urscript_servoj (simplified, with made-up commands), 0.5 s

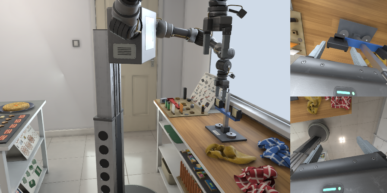R joints -28 138 27 110 -64 34 113, 460 -420 558, 0 0 -100, 48 -88 0, 110. L joints 81 30 -106 82 -71 -6 -14, 547 273 218, -2 4 -100, 39 -92 -4, 80. Torso joints 930. Base. Camera 420 -1325 629, -22 94 -26, 97 23 0
right: servoj([-0.4908, 2.4036, 0.4738, 1.9225, -1.1164, 0.5954, 1.9685])
right: rq_move(0)
left: servoj([1.4091, 0.5210, -1.8525, 1.4328, -1.2357, -0.1017, -0.2469])
left: rq_move(70)
set_torso([0.930])
set_base([0.000, 0.000, 0.0000])

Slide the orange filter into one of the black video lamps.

right: servoj([-0.4871, 2.4051, 0.4748, 1.9230, -1.1186, 0.5986, 1.9691])
left: servoj([1.5112, 0.6944, -1.8888, 1.7275, -1.2645, -0.1050, -0.3761])
set_torso([0.929])
set_base([0.000, 0.000, 0.0001])
